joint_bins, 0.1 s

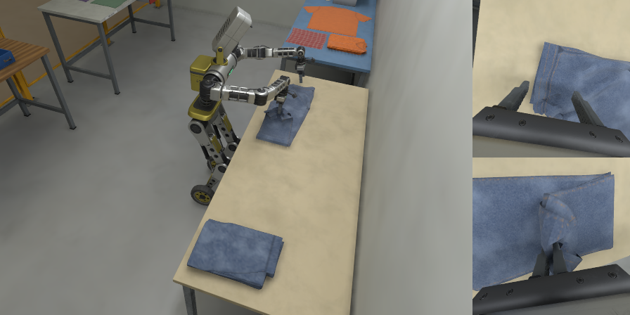R joints 86 -10 -97 66 -97 95 76, 438 73 897, 4 -23 -97, -1 -97 23, 8. L joints 48 59 -30 66 -116 87 -8, 512 524 904, 24 0 -97, -2 -100 0, 84. Torso joints 405. Base. Camera 630 -1663 2205, -18 67 -72, 95 30 4

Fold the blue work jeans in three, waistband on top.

123 120 125 115 126 124 124 11 128 128 128 128 128 128 128 195 128 128 128 128
